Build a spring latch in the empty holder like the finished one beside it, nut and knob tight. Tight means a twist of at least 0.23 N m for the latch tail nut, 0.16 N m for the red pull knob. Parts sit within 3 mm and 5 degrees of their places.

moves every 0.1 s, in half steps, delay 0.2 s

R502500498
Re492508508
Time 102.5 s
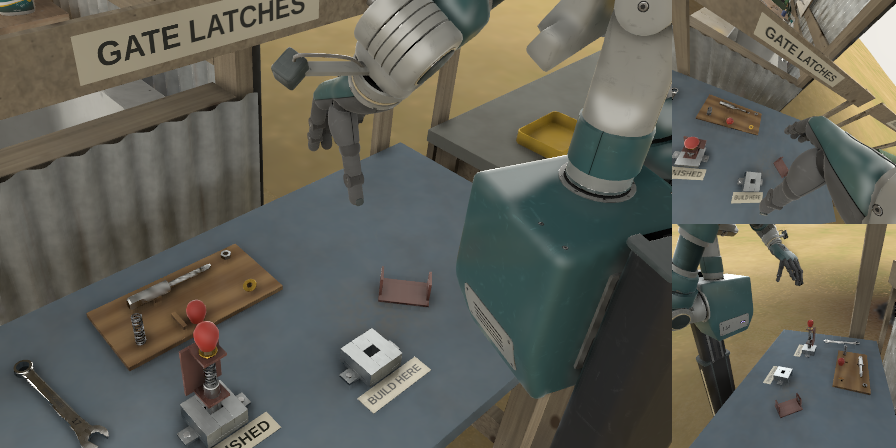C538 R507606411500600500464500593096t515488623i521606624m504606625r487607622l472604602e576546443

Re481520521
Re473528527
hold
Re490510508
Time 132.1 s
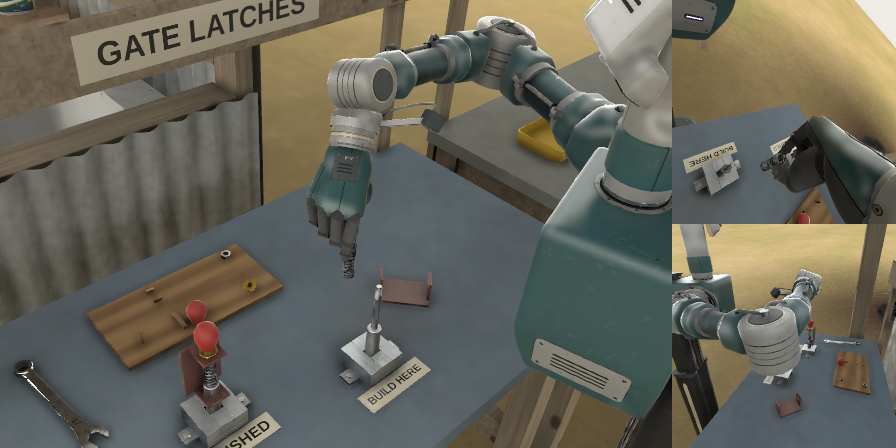C538 R516650427500600500480500402004t516532624i516558626m507545563r490543556l478541551e575611507

R534516494500490500500e520502507
R518512495e510506504
R506504496
hold
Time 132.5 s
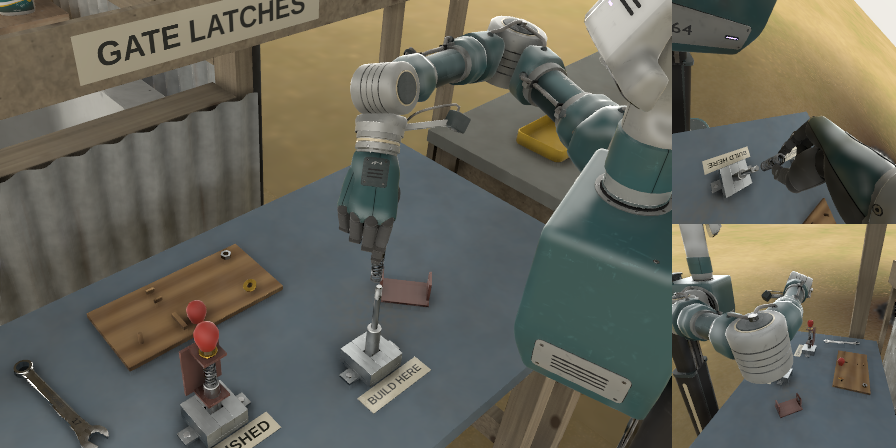C538 R524652426500600499487499401004t516532624i516558626m507545563r490543556l478541551e579612509

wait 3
R500500496
R498502496
hold
hold
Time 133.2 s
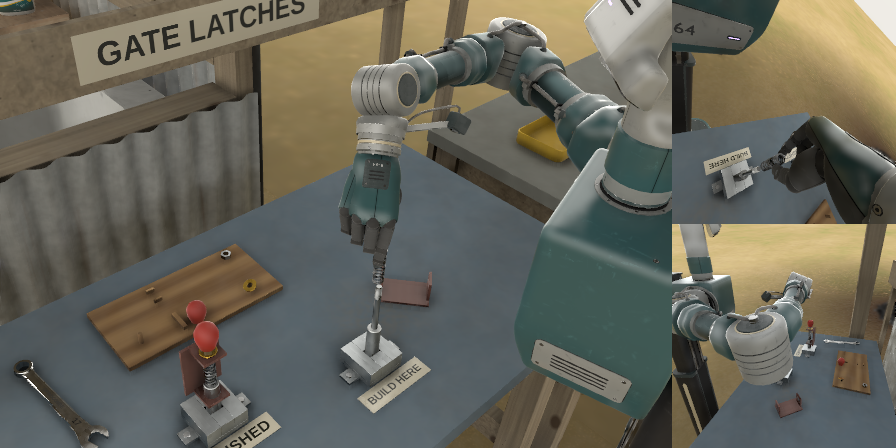C538 R523652426500600499487499401004t516532624i516558626m507545563r490543556l478541551e579612509

hold
R504500498
R506504500502500500500
R506506502
R506508502
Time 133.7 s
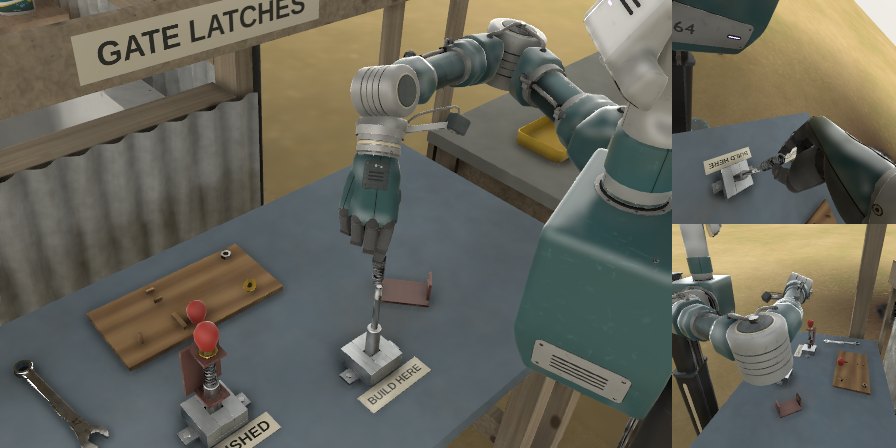C538 R524652426500600500487500401004t516532624i516558626m507545563r490543556l478541551e579612509

R504508502
R502508500
R502506498
R502504496
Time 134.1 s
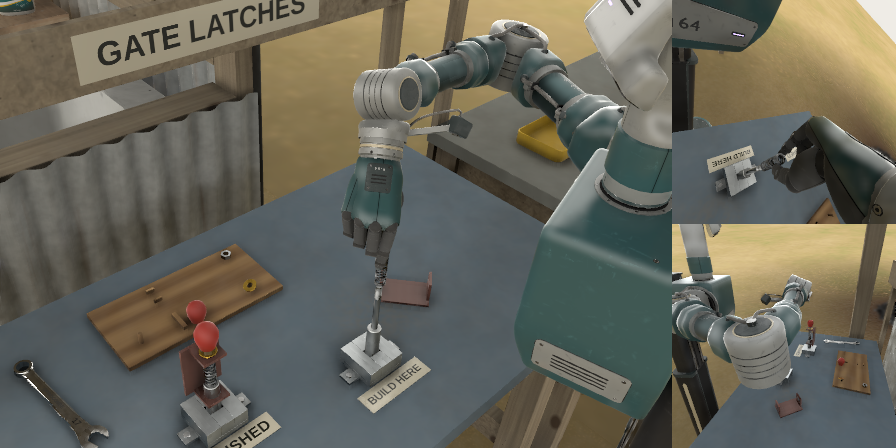C538 R525654427500600500487500401004t516532624i516558626m507545563r490543556l478541551e580613509

R500504496
R500504498
R500504498
R502506498
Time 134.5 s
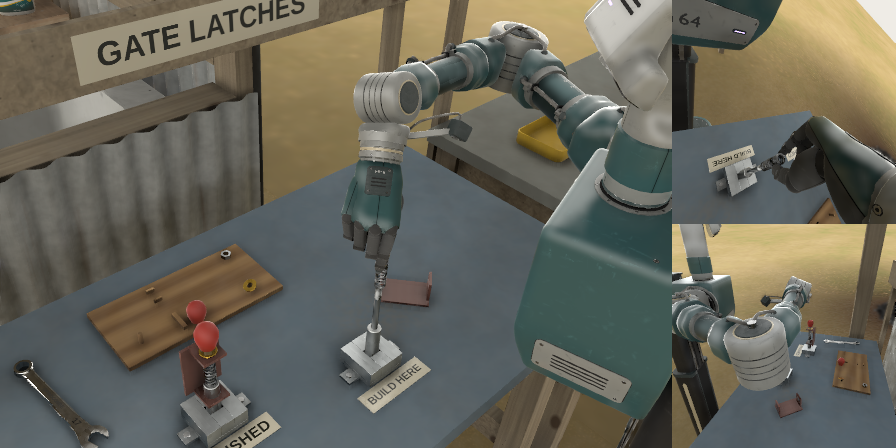C538 R525655427500600500487500401004t516532624i516558626m507545563r490543556l478541551e580614509

R502506496
hold
hold
hold
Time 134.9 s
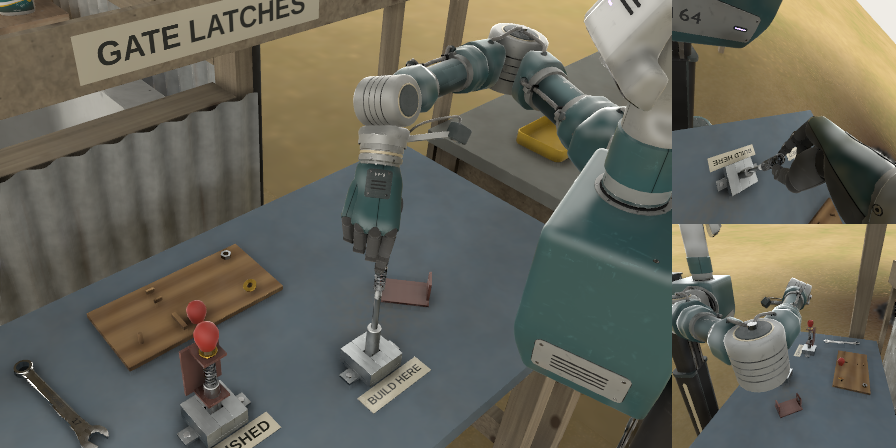C538 R525656427500600500487500401004t516532624i516558626m507545563r490543556l478541551e580614509

R500522498
R500546498
R500560498e504524502
R500562498
R500558498
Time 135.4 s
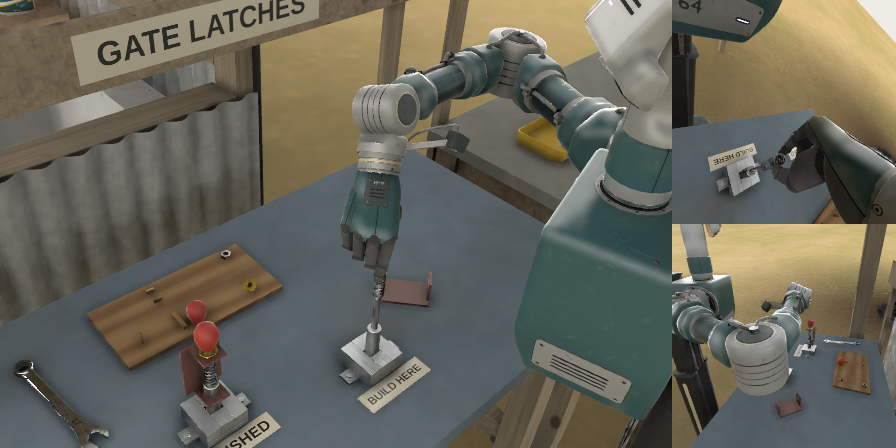C538 R525663427500600500487500401004t516532624i516558625m507545563r490543556l478541551e581618510

R502548498
R502534498
R502522496
R500510496
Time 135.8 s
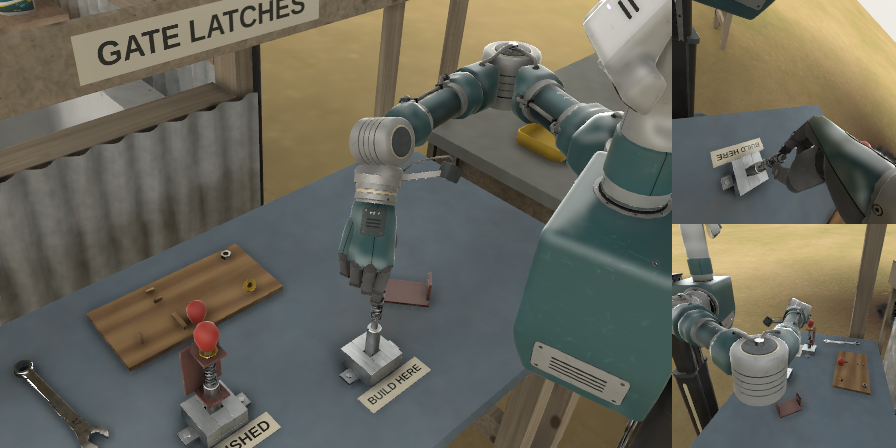C538 R525674427500600500487500401004t516532624i516558625m507545563r490543556l478541551e581623510

hold
hold
hold
Rt501506499i501494499
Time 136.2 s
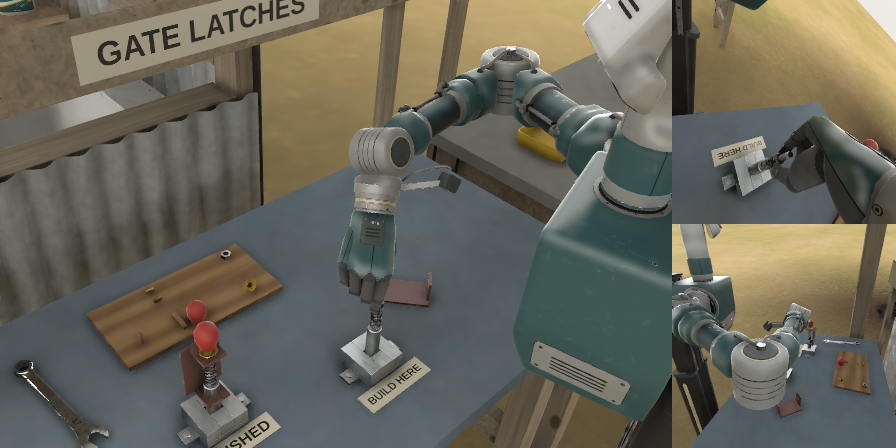C538 R525676427500600500487500401004t516532624i516558625m507545563r490543556l478541551e581624509

R500494498500502500500t500499500i500499500
R500474498i500501500
R502450498500500500500t500499499i500501499
R502442496t500499500i500502500e502470502
R502448496t500498500i499503500e502470502
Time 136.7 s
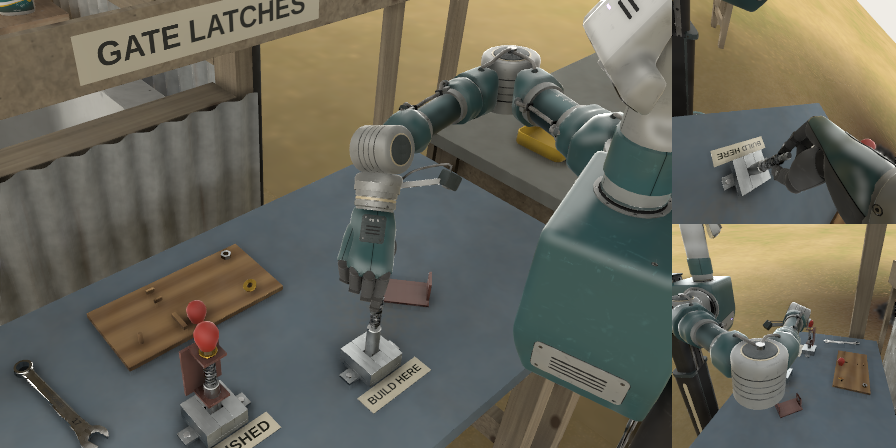C538 R525673427500600500486500401007t516530624i516559626m507545563r490543556l478541551e581622510

R502468496t500491501i499511500m500498503r500498504l500500502
Rt500488501i499514500m500499503l500499503
Rt500491500m500499507r500498507l501498506
Rt500496500i500505500m500500506r500500504l500499503
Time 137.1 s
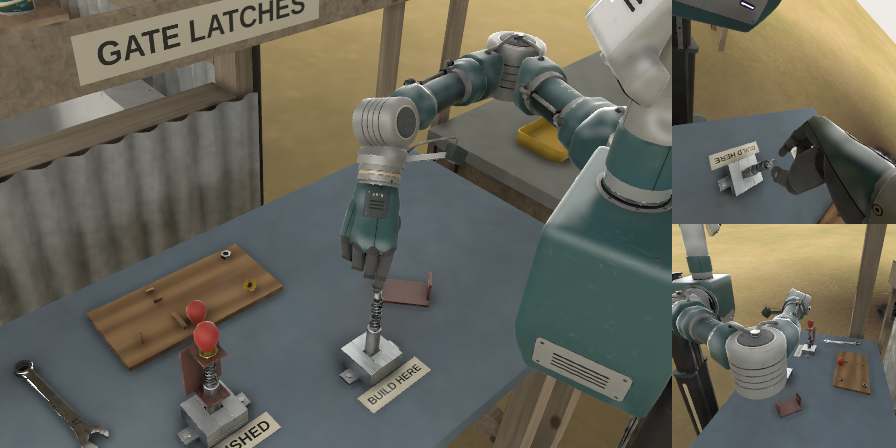C538 R525664427500600500486500401014t516525624i515566626m507544565r490542558l478541552e581617510

Rm500500506r500500504
Rm500500504r500500502l500500502
R500488498m500500503r500500502
R500468498r500500502
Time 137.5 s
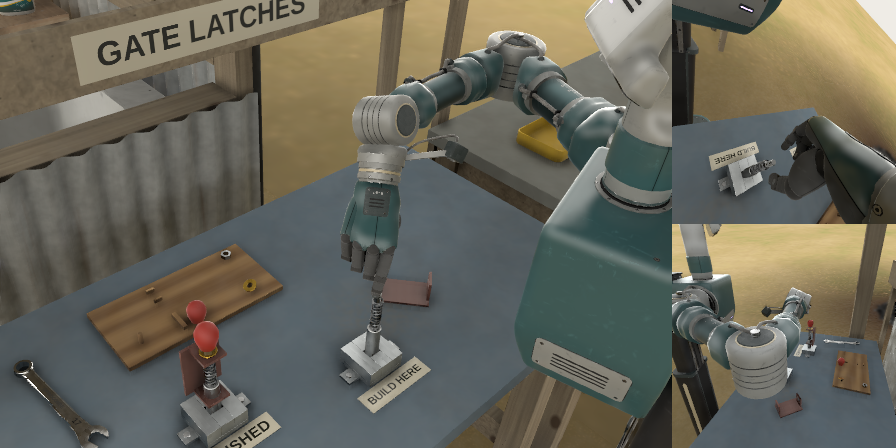C538 R525664427500600500486500401025t515519624i515574626m507544572r490541563l478540556e581617510

R500456496l500500502
R502454496r500499501
R502466496r500499501l501500501
R500484498
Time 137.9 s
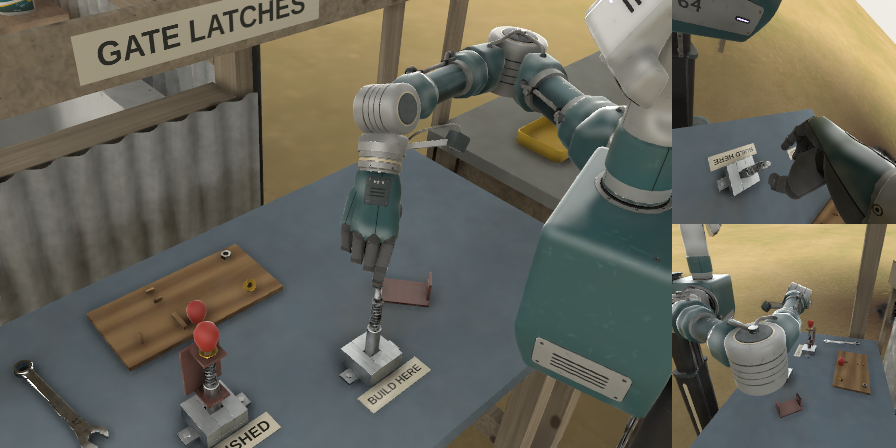C538 R525657427500600500486500401025t516519624i515574626m507544574r490541565l478540559e581614510

hold
hold
R502500496
B496499500
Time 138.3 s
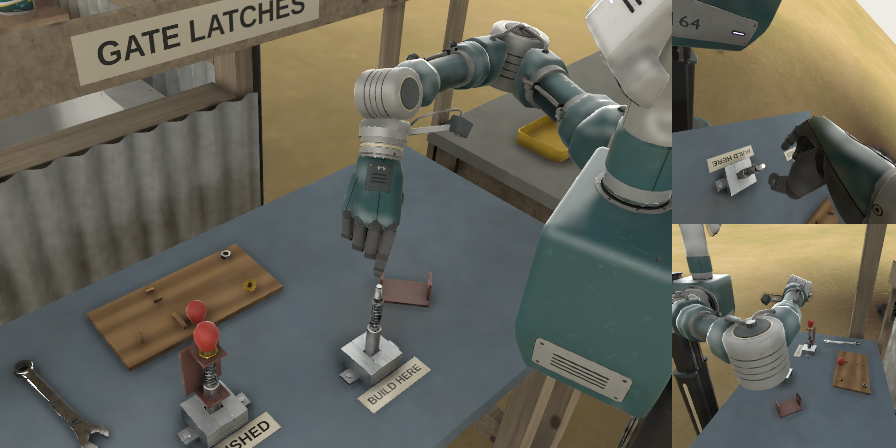C538 R525654428500600500486500401025t516519624i515574626m507544574r490540566l479540559e581613509

B484497500
B467494500
B456491500
B454490500
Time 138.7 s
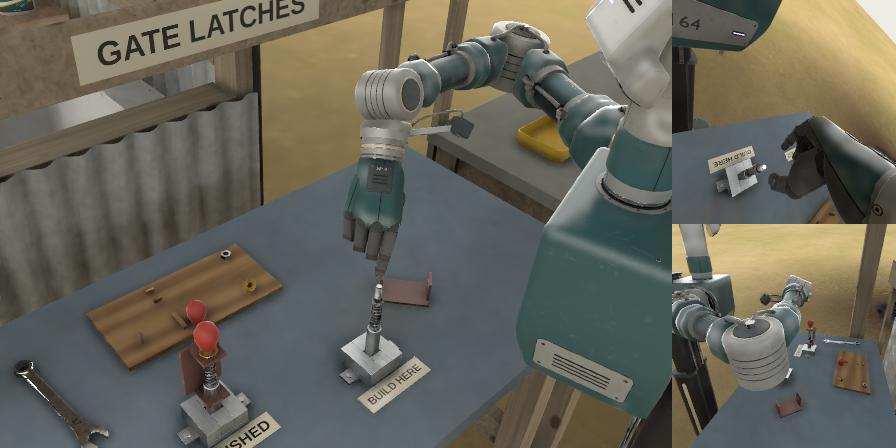C538 R527654426501600500486500401025t516519624i515574626m507544574r490540566l479540559e587613507

B462492500
B478496500
hold
hold
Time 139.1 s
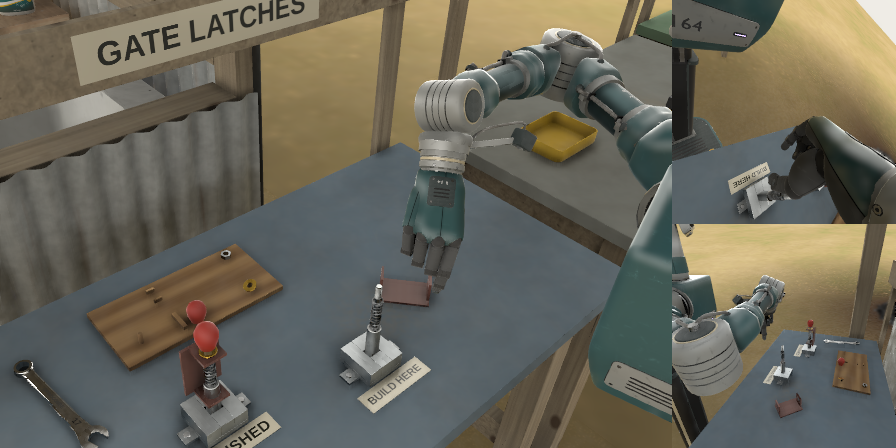C538 R547653419500600500486500401025t516519624i515574626m507544574r490540566l479540559e602613501

hold
hold
hold
hold
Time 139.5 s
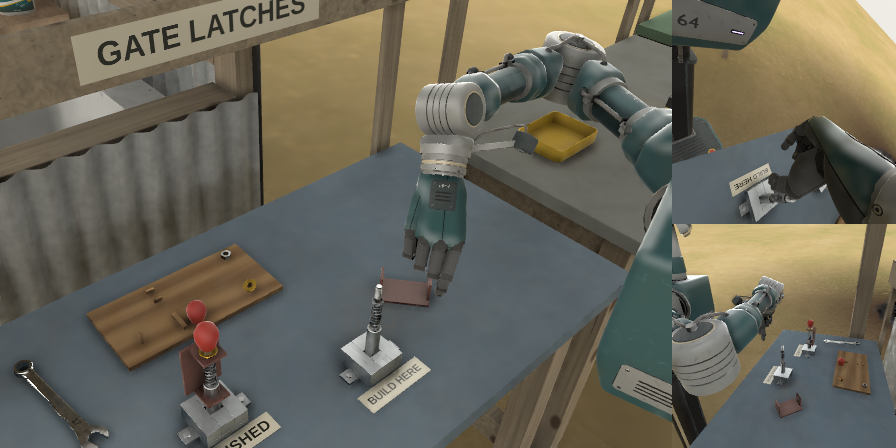C538 R544654419501600500486500401025t516519624i515574626m507544574r490540566l479540559e601613501

hold
hold
hold
hold
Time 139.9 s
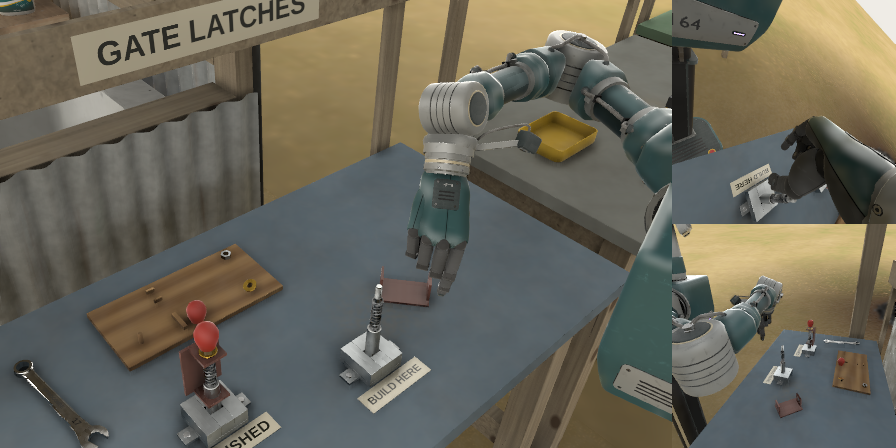C538 R546654419500600500486500401025t516519624i515574626m507544574r490540566l479540559e601613501

R502504502500512498500t500497500i500503500
R502508510500524496500
R503508514500530496500
R503510516498534496500
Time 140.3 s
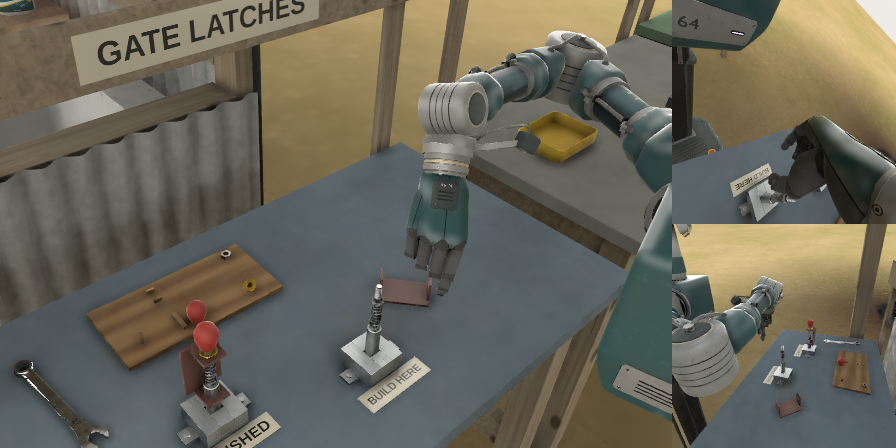C538 R546655420501600500480500402027t516518624i515576626m507544574r490540566l479540559e604613502

R503514520498540494500
R503518526496550492500
R506522534494566490500e571498511
R508528542492580490500e582498508
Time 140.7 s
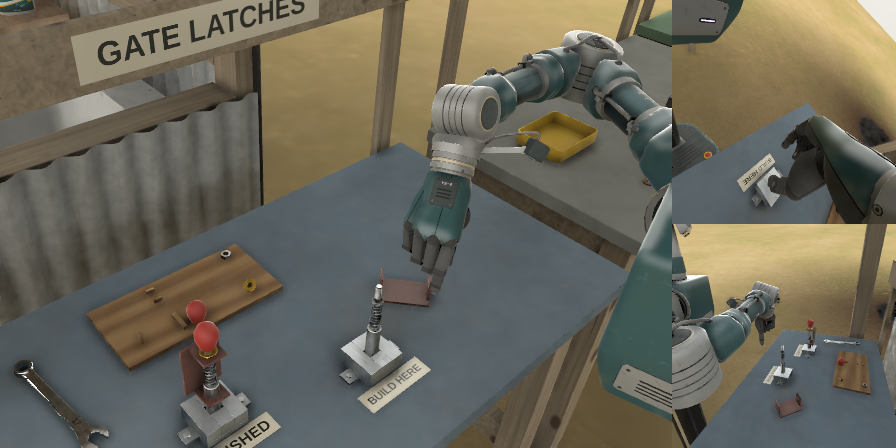C538 R546657424505600497454500411029t515516624i515577626m507544574r490540566l479540559e613614504

R508530548490590490500
R510532550488594493500
R510534550486596495500
R510536550484596497500
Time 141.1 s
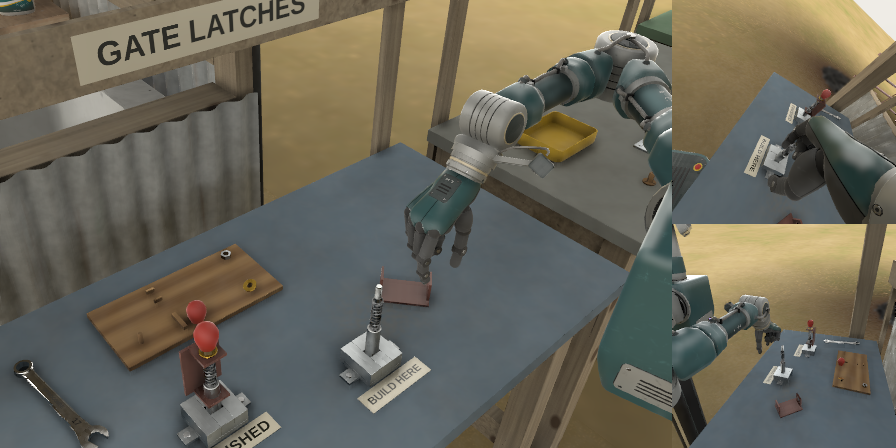C538 R548663434507599486412500453029t515516624i515577626m507544574r490540566l479540559e631615505

R506530542486582499500
R501516522494544500500
R498504504498514500500
hold
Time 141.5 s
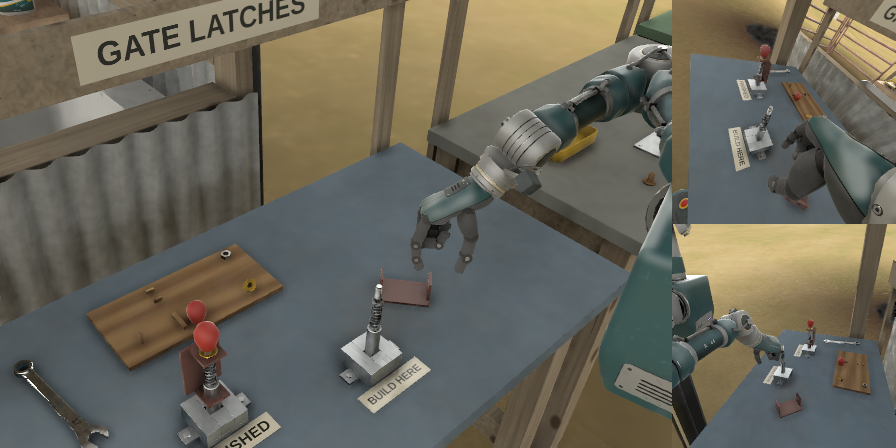C538 R550670443496596474401500513029t515516624i515577626m507544574r490540566l479540559e641619504

R500498498
hold
R500500500
R492504508500510500500
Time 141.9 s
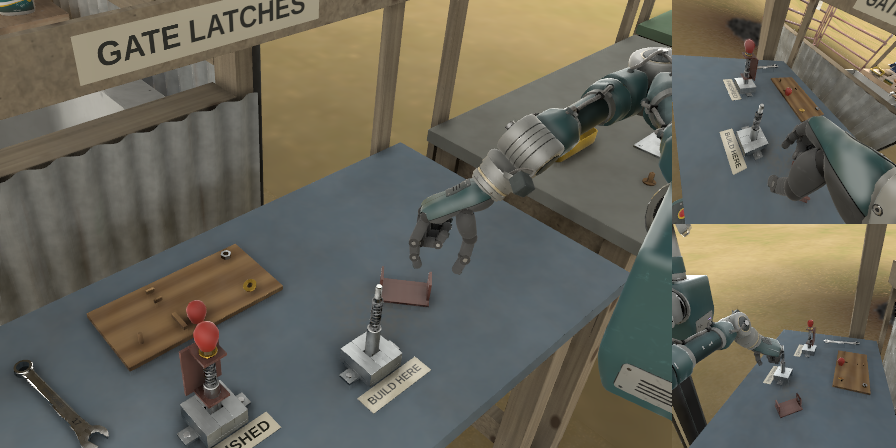C538 R549670444496596474401500515029t515516624i515577626m507544574r490540566l479540559e641619504

R485508521498522500500
R479512527496528502500
R479514529494532502500
R479514531496534502500
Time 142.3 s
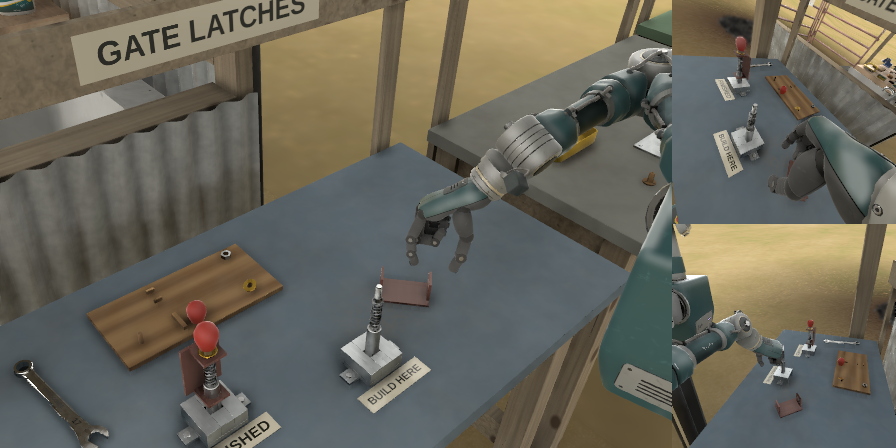C538 R547671447493596473403500525029t515516624i515577626m507544574r490540566l479540559e641620504

R479514531496534502500e492506500
R483514529496534502500e492504500
R485514527496534504500
R489516527496534504500
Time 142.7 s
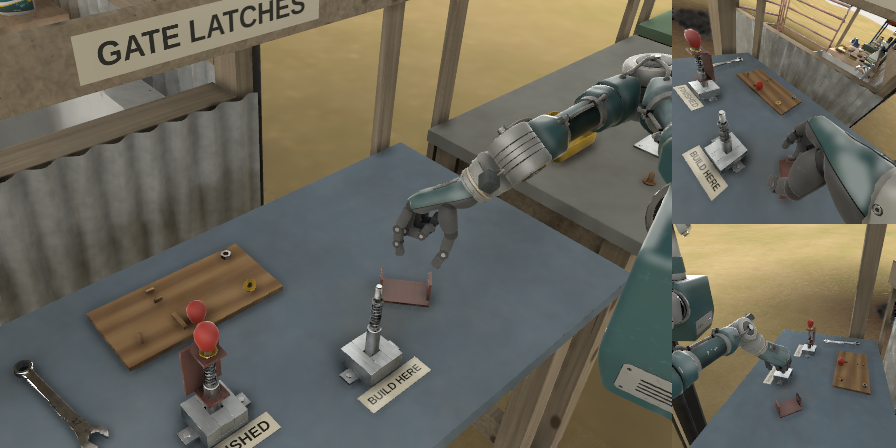C538 R542675454484595472412500548029t515516624i515577626m507544574r490540566l479540559e639622504

R491516526496534504500
R493516522496536504500
R497516518496536504500
R503516516496536504500
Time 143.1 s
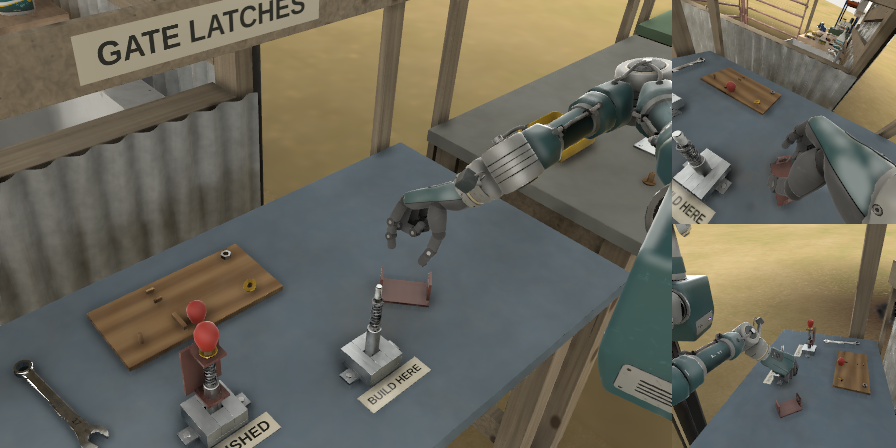C538 R540678461475593475428499569029t515516624i515577626m507544574r490540566l479540559e637625504

R507516516496536504500
R511516512498536504500e488512501
R514518509498536504500e484512499
R518518507498536506500
